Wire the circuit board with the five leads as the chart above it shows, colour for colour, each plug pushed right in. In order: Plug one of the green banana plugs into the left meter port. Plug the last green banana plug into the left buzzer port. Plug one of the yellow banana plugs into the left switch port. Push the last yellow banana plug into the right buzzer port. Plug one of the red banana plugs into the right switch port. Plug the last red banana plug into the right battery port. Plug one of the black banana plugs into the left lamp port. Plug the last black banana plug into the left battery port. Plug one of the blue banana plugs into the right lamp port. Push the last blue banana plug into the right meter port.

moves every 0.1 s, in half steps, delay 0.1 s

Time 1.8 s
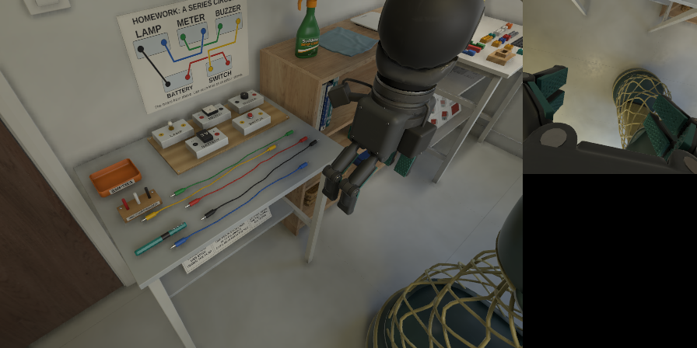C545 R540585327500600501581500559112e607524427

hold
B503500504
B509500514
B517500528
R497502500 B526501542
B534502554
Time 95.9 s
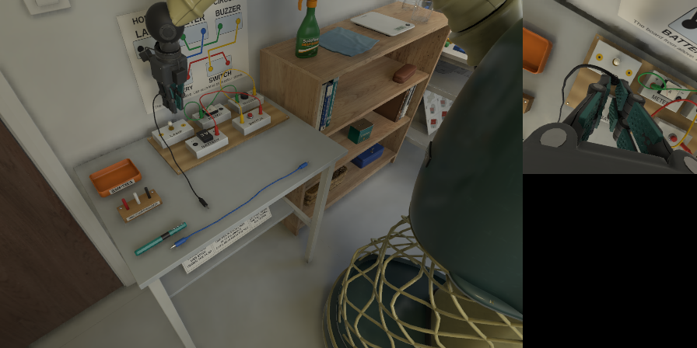C545 R437622442486598511564500577011e545502454

R447514483518524517500
R467508490511516512500
R486506495
hold
hold
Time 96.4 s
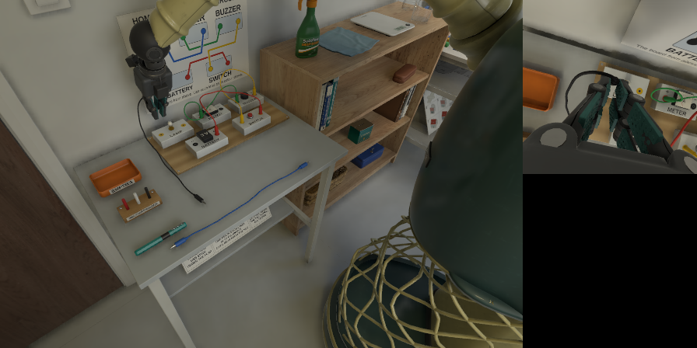C545 R425624439477593527577501564011e537503432

hold
hold
hold
R501500502
hold
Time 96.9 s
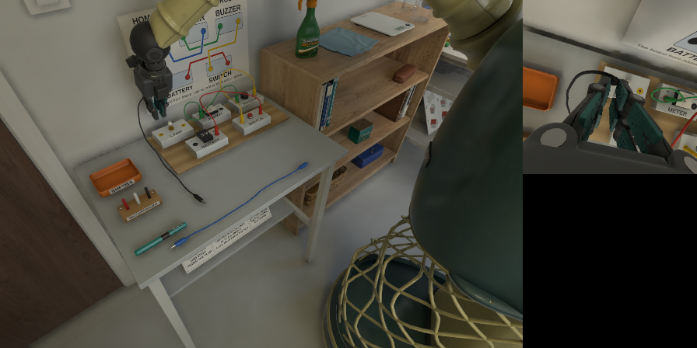C545 R425625439477593527577501564011e537503432

hold
R502500499
hold
R500504500
R500520500e492512503
R500538500e486520501
R500552500e480526497
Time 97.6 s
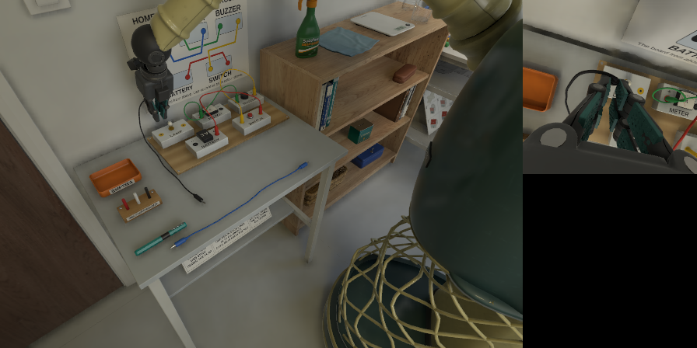C545 R425628439477593527577501564011e536504433

R500554500e481526495
R500550500e481526495
R499542498e485522496
R500524500
hold
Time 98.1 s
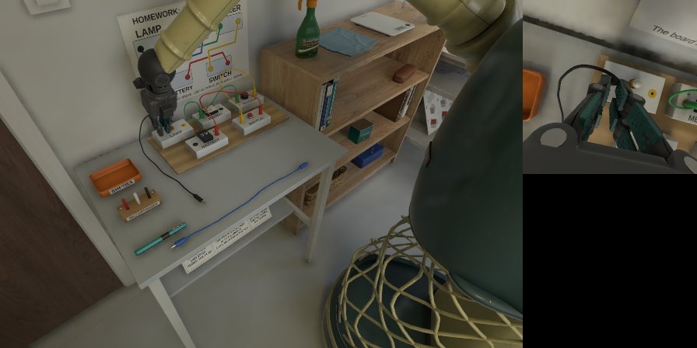C545 R425641439477593527577500564011e531511432

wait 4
R500498500
hold
hold
hold
R499500498
R499502498
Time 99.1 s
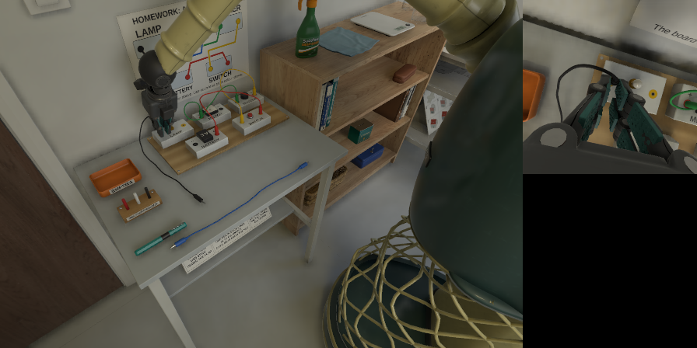C545 R425641439477593527577501564011e531512432

R499506498
R500508500
R500510500
R500510500
R500512500
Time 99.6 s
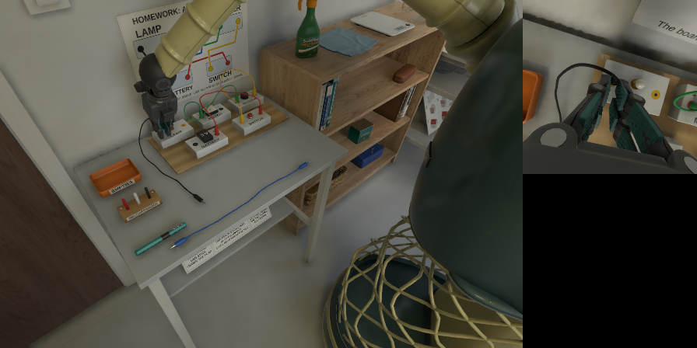C545 R425643439477593527577501564011e530513431

R500512500
R500514500
R500516500
R500516500
R500518500
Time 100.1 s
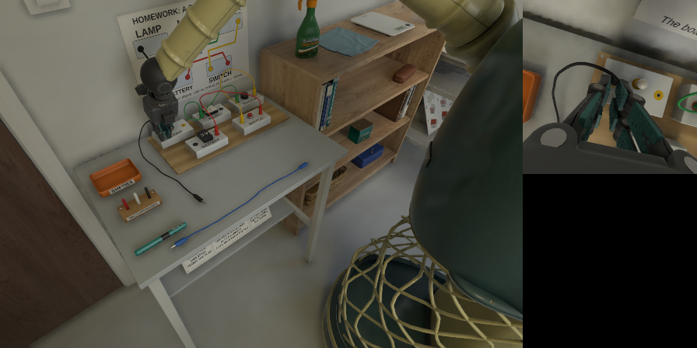C545 R425645439476593528577501564011e529514431

R500522500
R500524500
R500524500
R500528500
R498504501500500500500
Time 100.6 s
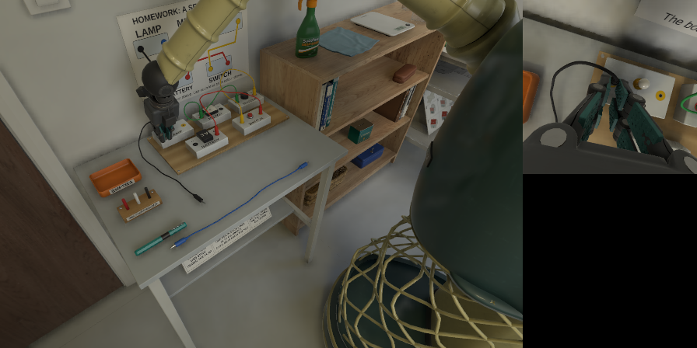C545 R425646439475593529577501564011e529515429

R498504501498500497500
hold
hold
hold
hold
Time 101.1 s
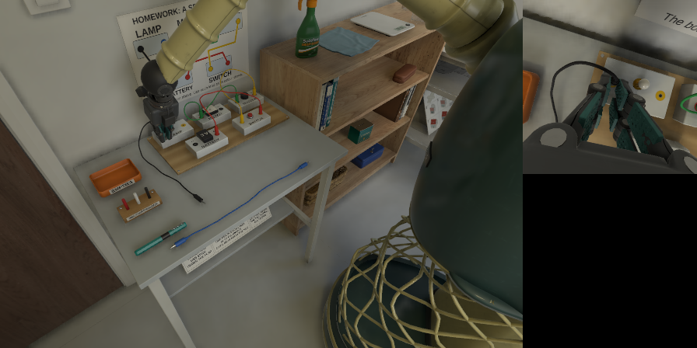C545 R425646439476593528577500563011e529515429

R500500500
hold
hold
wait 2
R500500500500500500516
hold
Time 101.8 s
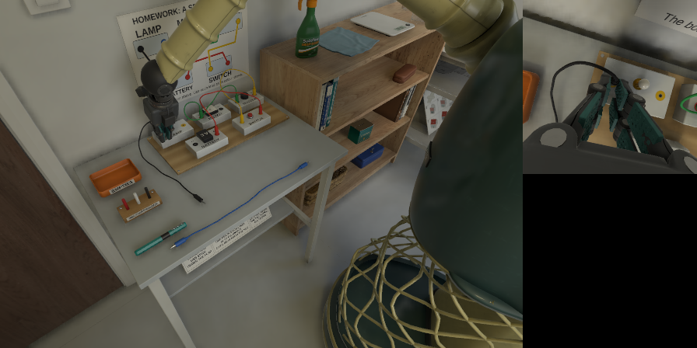C545 R425646439476593528577500564011e529515429

hold
hold
R504486495
R510462487
R517434480
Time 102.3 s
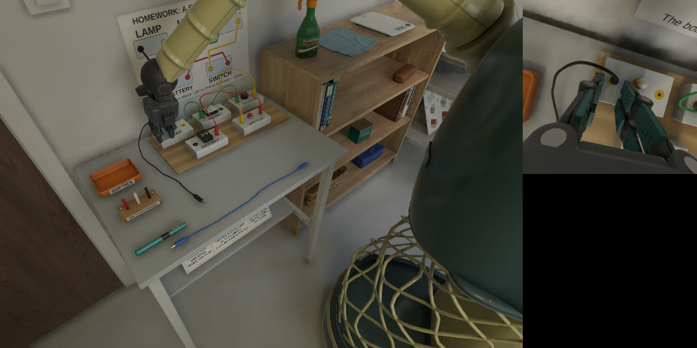C545 R425644439477593528577500564027e529514429

R521414474
R523408470496498498500e543442510
R526408465492498493500e545448526
R528422461485498486500e537466545
R531446454475496477500e522496571
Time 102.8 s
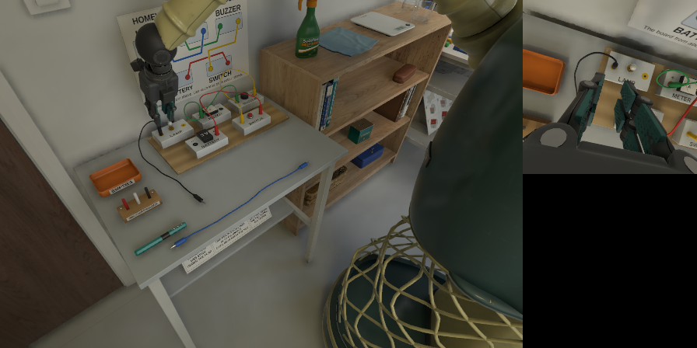C545 R431621430478595524577501564027e540499429

R528468451467494470500e505524586
R527480452463494468500e494542585
R528482451462494466500e486550574
R530484450462494463500e479558561
R527492452462494463500
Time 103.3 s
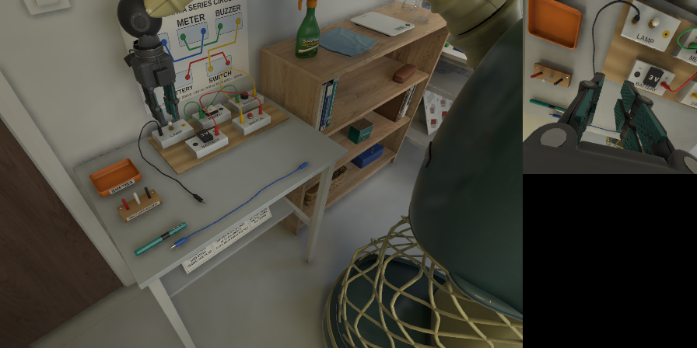C545 R439613417505600494573501568027e541504448

R523506457462494463500
R521518459462494463500
R520530460462492463500
R518544464464492462500
R516558468465494464500
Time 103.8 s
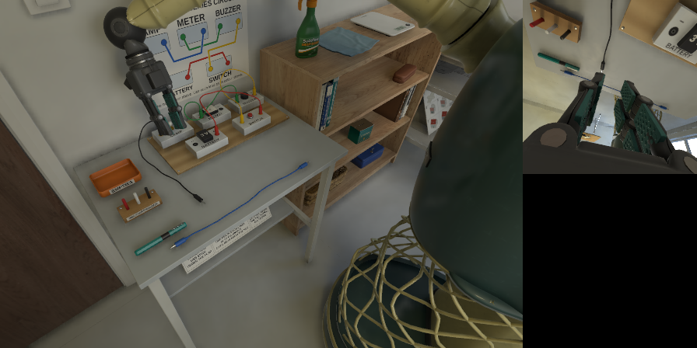C545 R445616405537585464569501572027e533523457

R516568468465494464500e453628508
R516574468465494461500
R514576469465494461500
R514574469468494464500
R513564475473496468500
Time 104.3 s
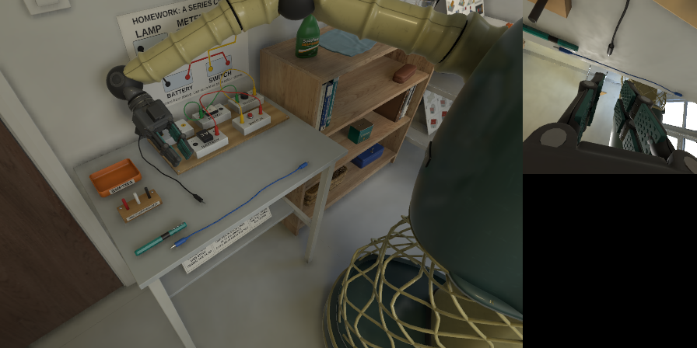C545 R449634397564554445565501576027e521556457

R511550479479496476500
R506532488486498485500
R504514495494498492500
R502504499
R502502499500500500500
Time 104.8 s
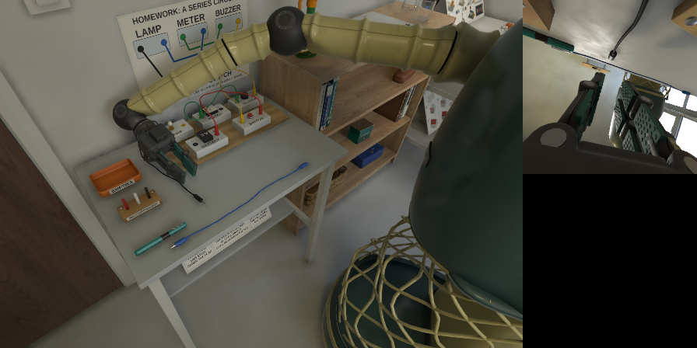C545 R450643393573535441563500578027e517576451

hold
hold
R511516484501502502496
R520536467
R523542467502502499500
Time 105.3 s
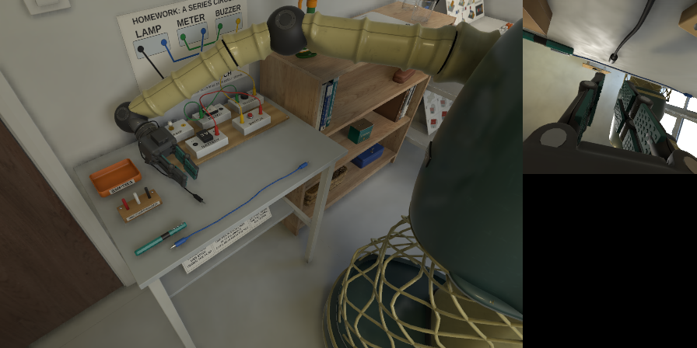C545 R452646391572536440564501577023e517576452

R518538474
R512532483501502502500
R508524491
R503512498
Re502512503
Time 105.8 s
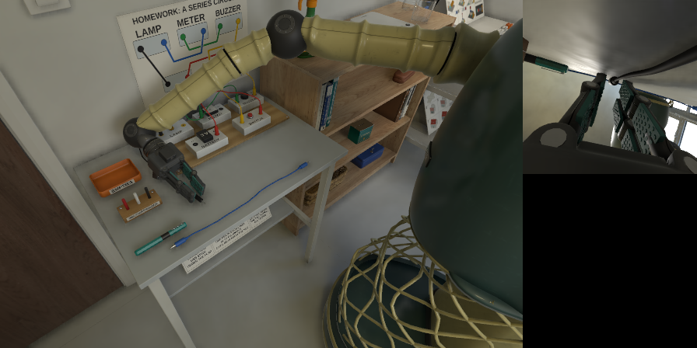C545 R456654386571536440565500576023e517578452

hold
hold
R502504499500500500477
hold
hold
